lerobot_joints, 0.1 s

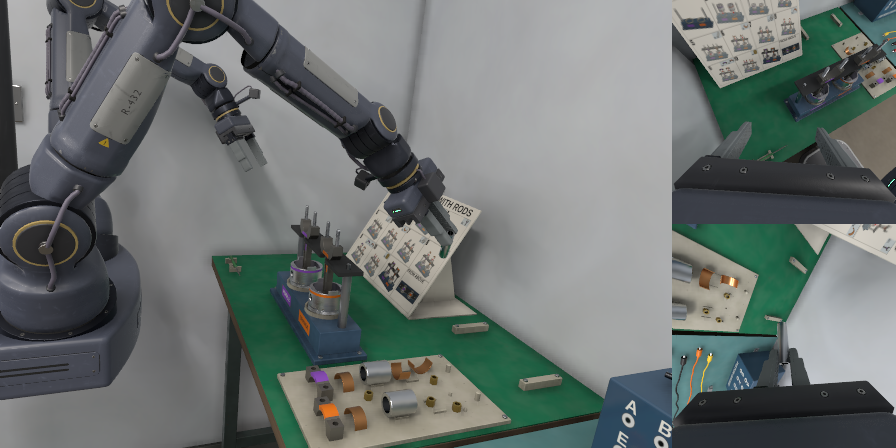R joints -4 28 -2 91 120 -25 -75, 648 -257 276, 70 -11 -71, 65 50 57, 15. L joints 9 0 -7 110 13 43 -63, 451 284 298, 47 -32 -82, -57 -82 0, 92. Torso joints 551. Base. Camera 152 -910 484, 40 88 -25, 92 -38 10
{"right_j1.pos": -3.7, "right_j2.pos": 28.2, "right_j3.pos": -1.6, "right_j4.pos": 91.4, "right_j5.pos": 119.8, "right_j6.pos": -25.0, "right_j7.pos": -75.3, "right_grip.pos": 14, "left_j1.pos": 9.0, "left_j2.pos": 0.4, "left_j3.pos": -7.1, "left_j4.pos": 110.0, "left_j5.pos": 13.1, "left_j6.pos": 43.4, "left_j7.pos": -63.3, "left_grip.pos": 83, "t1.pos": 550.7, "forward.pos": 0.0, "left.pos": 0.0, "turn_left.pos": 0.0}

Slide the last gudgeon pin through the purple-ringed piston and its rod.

{"right_j1.pos": -15.1, "right_j2.pos": 25.7, "right_j3.pos": -8.9, "right_j4.pos": 97.9, "right_j5.pos": 116.9, "right_j6.pos": -25.2, "right_j7.pos": -53.6, "right_grip.pos": 0, "left_j1.pos": 9.0, "left_j2.pos": 0.5, "left_j3.pos": -7.1, "left_j4.pos": 110.0, "left_j5.pos": 13.1, "left_j6.pos": 43.3, "left_j7.pos": -63.4, "left_grip.pos": 83, "t1.pos": 551.1, "forward.pos": 0.0, "left.pos": 0.0, "turn_left.pos": 0.0}
